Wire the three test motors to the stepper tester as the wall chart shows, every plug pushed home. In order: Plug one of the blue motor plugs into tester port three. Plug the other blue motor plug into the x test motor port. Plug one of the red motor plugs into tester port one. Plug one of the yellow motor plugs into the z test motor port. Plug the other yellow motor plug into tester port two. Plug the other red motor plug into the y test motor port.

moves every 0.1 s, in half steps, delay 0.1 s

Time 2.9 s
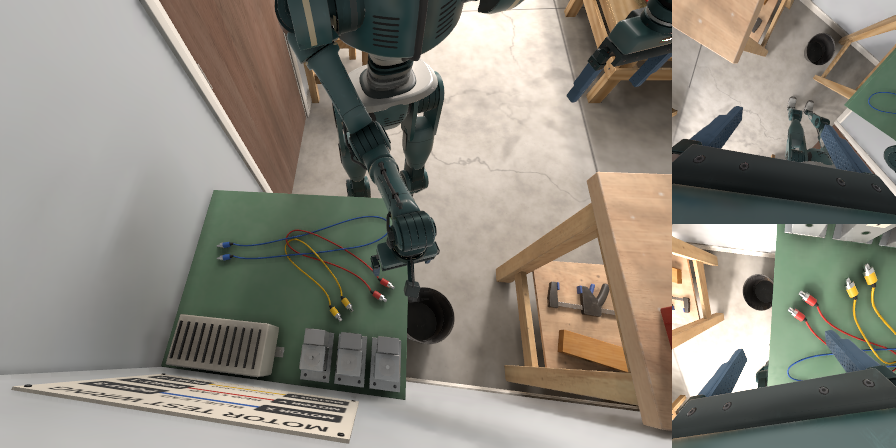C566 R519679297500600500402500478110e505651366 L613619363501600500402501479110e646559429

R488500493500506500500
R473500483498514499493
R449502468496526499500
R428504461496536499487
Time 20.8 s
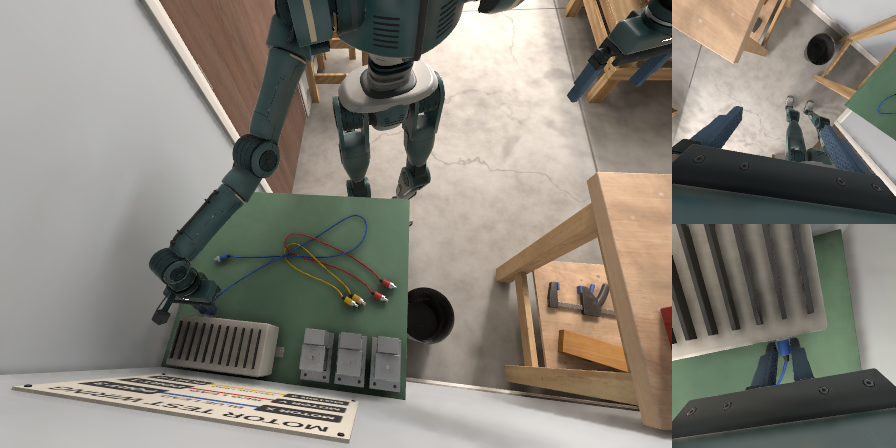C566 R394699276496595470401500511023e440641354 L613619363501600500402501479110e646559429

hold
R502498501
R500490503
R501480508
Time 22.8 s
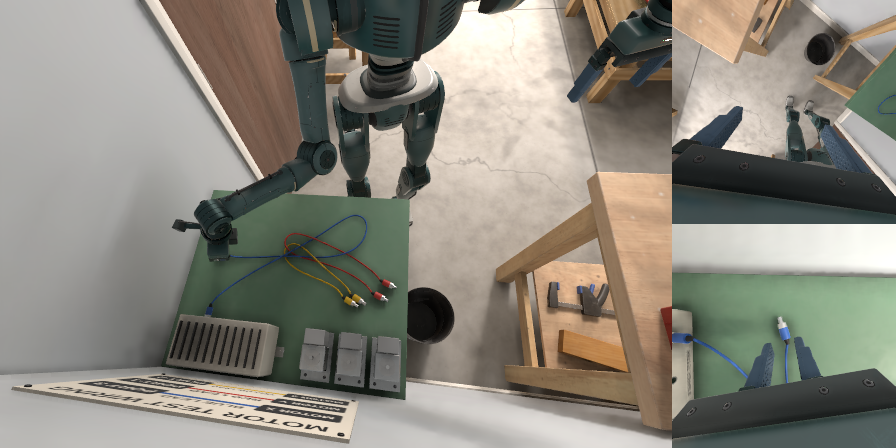C566 R399696316467594495486500599030e470664368 L613619363501600500402501479110e646559429

hold
hold
R493514499500496500500
R487530500500492500500
R486542501500490500500
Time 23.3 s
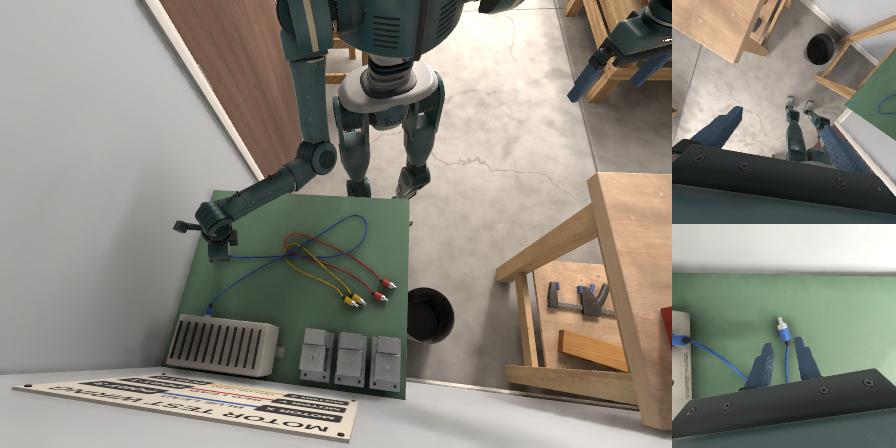C566 R399697316467594495485500599030e470664368 L613619363501600500402501479110e646559429

R487544500500492500500
R491536498
R496524499499498502500
hold
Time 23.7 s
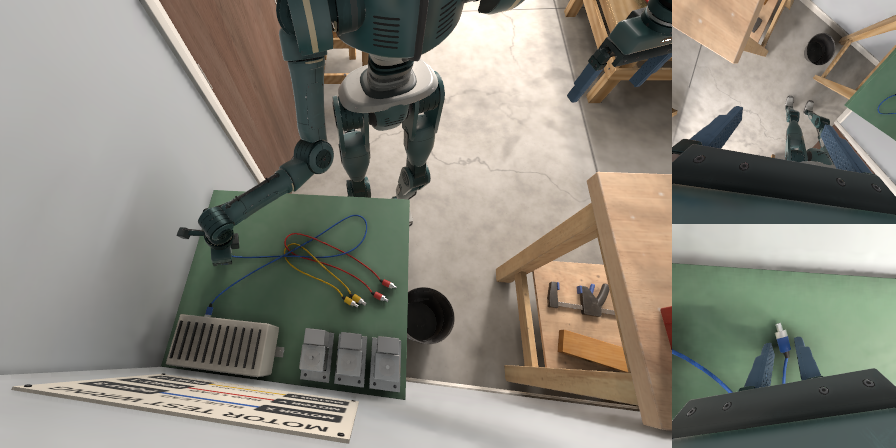C566 R396706316467594494480500598030e468666371 L613619363501600500402501479110e646559429

hold
hold
R501500498500500500470
hold
hold
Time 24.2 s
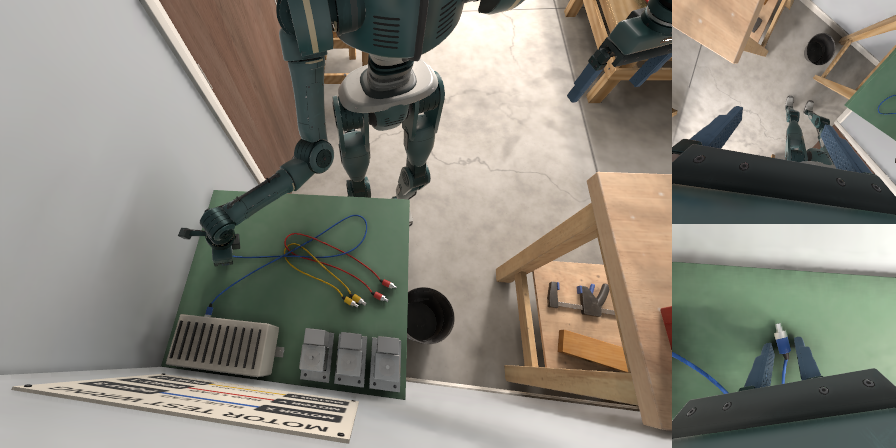C566 R396707316467594493480500598030e468666371 L613619363501600500402501479110e646559429

hold
hold
hold
hold
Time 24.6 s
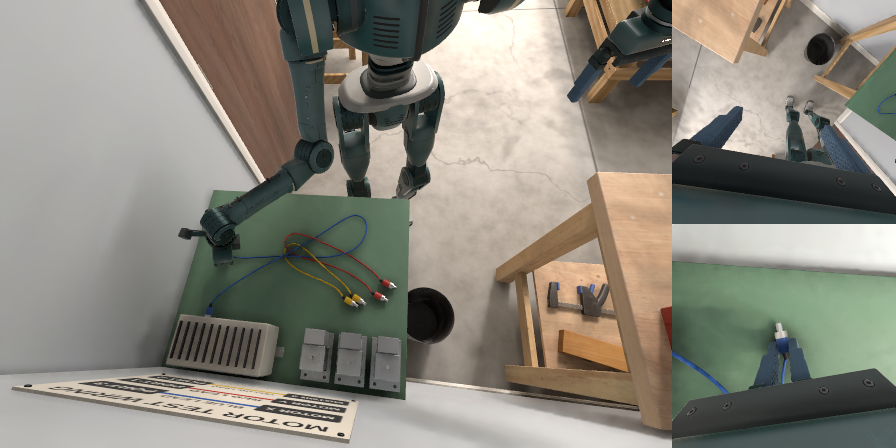C566 R396707315467594493480500598014e468666371 L613619363501600500402501479110e646559429

hold
hold
R500490500
R500476500
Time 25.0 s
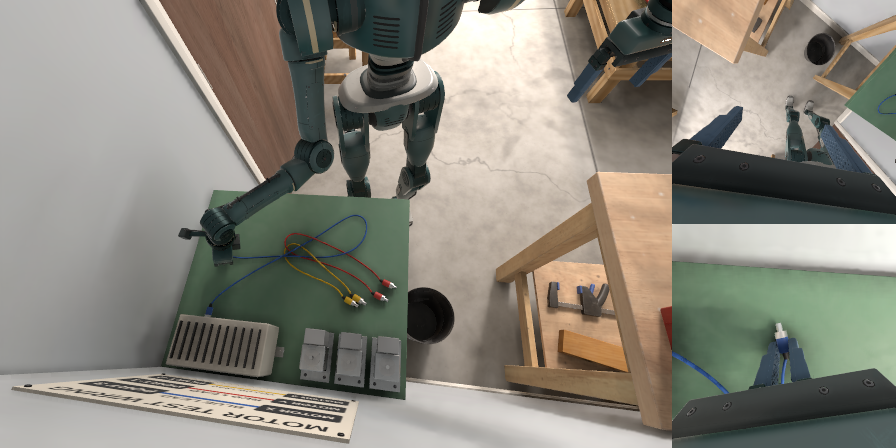C566 R396707315467594493480500598014e468666371 L613619363501600500402501479110e646559429

R505460497500498500500
R514448496501496498500
R536444488501490498500
R558450481500484500500
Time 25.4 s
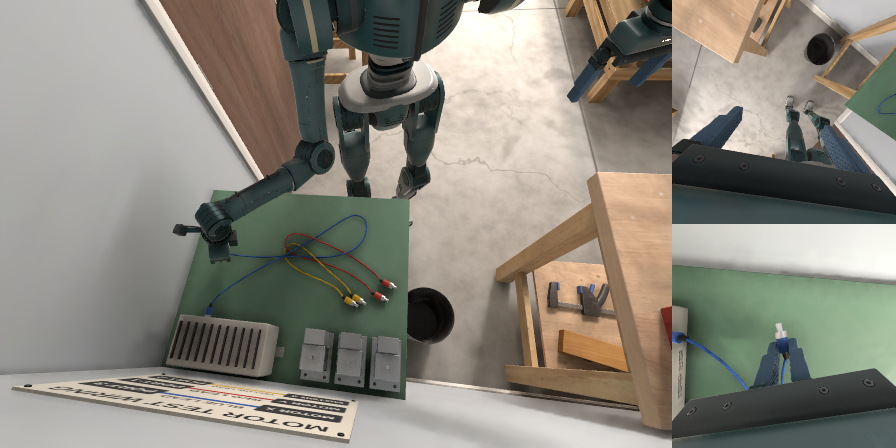C566 R398698315467594493478500597014e469665370 L613619363501600500402501479110e646559429

R584462471500478500500
R604476467501472498500
R612484463501468498500
R617488463500468500500
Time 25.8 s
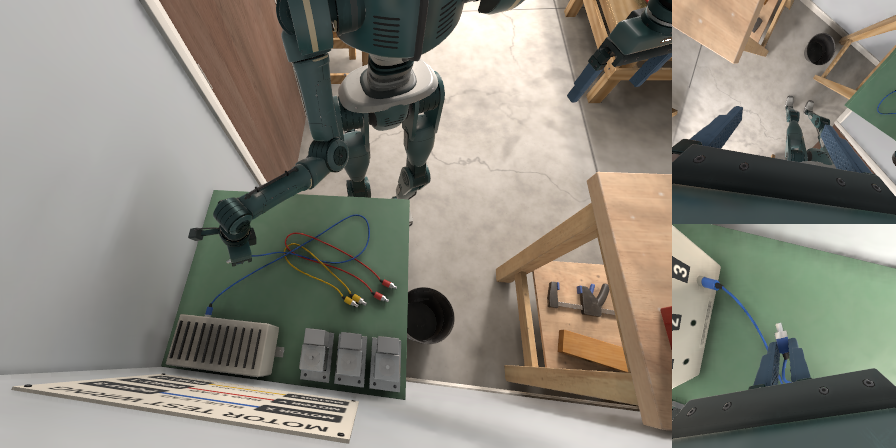C566 R416691309469594487461500592014e478665370 L613619363501600500402501479110e646559429

R617488463500468500500
R617488463501468498500
R617488463500468497500
R619492461500468497500
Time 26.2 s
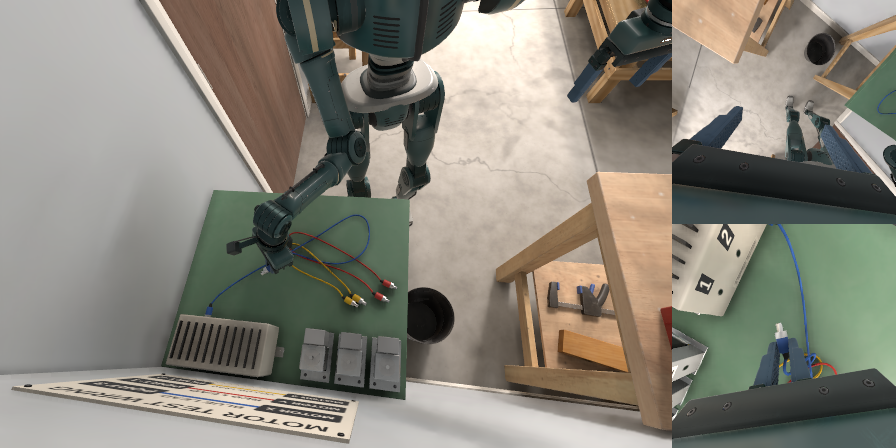C566 R441688301473594481441499581014e490664372 L613619363501600500402501479110e646559429

R619498461498466499500e524498512
R619502461500466500500e504504511
R619508464501468498500e499504507
R619510464501468498500e496500499
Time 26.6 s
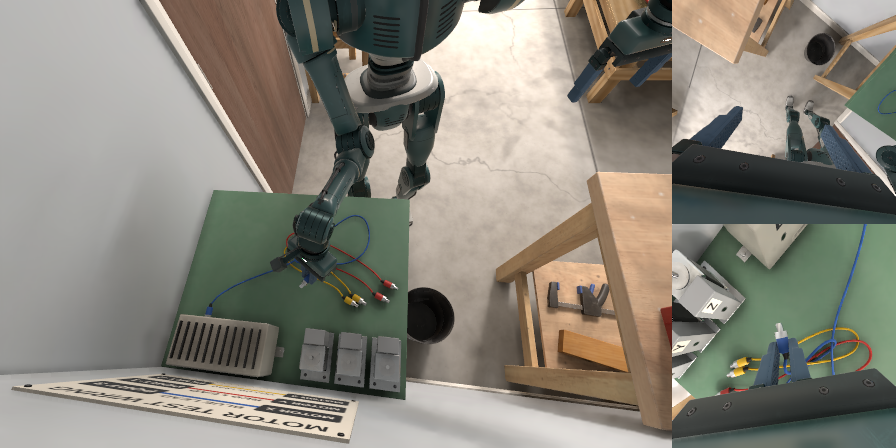C566 R466688293478594475423499564014e495663375 L613619363501600500402501479110e646559429

R617512463500468497500e494498492
R617512463500468497500e496492483
R617512463500466497500e507484480
R613512462498468499500e505478473
